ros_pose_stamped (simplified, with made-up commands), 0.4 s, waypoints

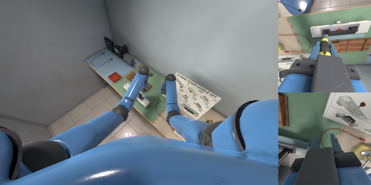R 540 -300 894, 0 0 -100, -33 -94 0, 40. L 539 -82 995, -1 0 -100, 92 39 -1, 33. Base. Camera 97 -7 1685, 51 -5 -86, -10 -100 0
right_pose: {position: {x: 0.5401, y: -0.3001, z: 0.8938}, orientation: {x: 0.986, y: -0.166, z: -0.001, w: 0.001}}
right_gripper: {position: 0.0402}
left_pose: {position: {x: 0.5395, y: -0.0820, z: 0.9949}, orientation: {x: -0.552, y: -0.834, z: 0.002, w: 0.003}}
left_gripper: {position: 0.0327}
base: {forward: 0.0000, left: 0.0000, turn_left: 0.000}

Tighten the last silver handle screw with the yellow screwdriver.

right_pose: {position: {x: 0.5406, y: -0.2999, z: 0.8936}, orientation: {x: 0.986, y: -0.166, z: -0.002, w: 0.001}}
left_pose: {position: {x: 0.5362, y: -0.0814, z: 0.9906}, orientation: {x: -0.837, y: -0.547, z: -0.001, w: 0.000}}
left_gripper: {position: 0.0227}
base: {forward: 0.0000, left: -0.0004, turn_left: 0.001}
